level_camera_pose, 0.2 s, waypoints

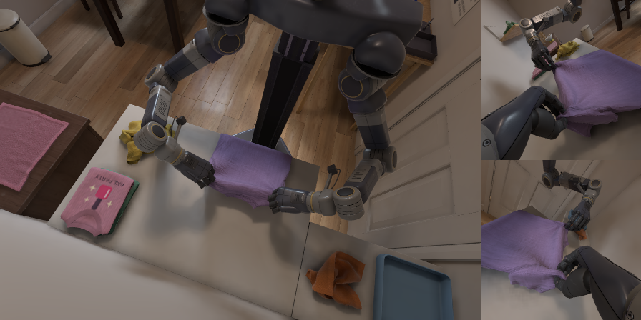R -68 733 266, 15 99 -6, 91 -16 -38, 1, tips 16 41 123, 21 58 125, 4 57 124, -12 53 122, -27 55 109. L 184 734 183, -15 99 4, 96 16 -23, 2, tips 15 -40 122, 21 -57 124, 4 -57 124, -12 -54 122, -28 -56 109. Base. Camera 1615, 7 91 41, 100 -7 0
R483683317515599494591484462001t500500500i500500500m500500500r500500500l500500500 L546683296485599504596516477002t500500500i500500500m500500500r500500500l500500500 B500500500

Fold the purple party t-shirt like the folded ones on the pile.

R480684308514599493590485458000t500506498i500494498m500498499 L543684288485599503597516481000t500495499i500504498m500501500
